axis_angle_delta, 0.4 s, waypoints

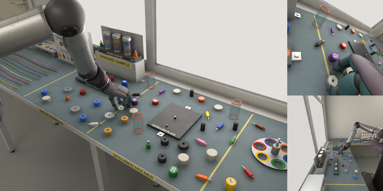R 580 -21 15, 0 0 -100, 88 -47 0, 23, tips 15 26 124, 24 64 126, 7 65 125, -10 40 62, -21 39 56. Base. Camera 103 -806 665, 51 66 -55, 78 -63 -4

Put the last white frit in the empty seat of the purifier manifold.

position: 0.0 0.2 2.5; rotation: 0.20 0.98 -0.07 0.1; gripper: 0.8; thumb: 0.1 0.9 -0.2; index: -0.1 -0.5 -0.1; middle: 0.0 -0.5 -0.2; ring: 0.0 0.0 -0.4; little: 0.0 0.1 -0.3
base: 0.0 0.0 0.0
